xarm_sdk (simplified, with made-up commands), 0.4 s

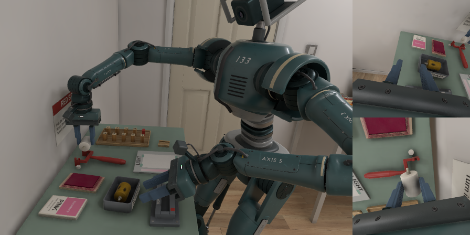R 573 -179 78, -3 -1 -100, 94 -34 -3, 37. L 457 206 118, 78 -36 -51, -42 -91 0, 42. Base. Camera 615 698 520, -38 -85 -37, -92 38 7
right.set_servo_cartesian([573.1, -179.0, 78.0, -178.6, 1.3, 69.9])
right.set_gripper_position(284)
left.set_servo_cartesian([457.5, 206.2, 117.7, -179.8, -59.1, -25.3])
left.set_gripper_position(324)
base.move(0.0, 0.0, 0.0)

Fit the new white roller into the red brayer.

right.set_servo_cartesian([593.6, -177.9, 64.3, -179.9, -0.1, 64.6])
right.set_gripper_position(239)
left.set_servo_cartesian([457.7, 206.1, 117.8, -179.8, -59.1, -25.4])
base.move(0.1, 0.0, 0.0)
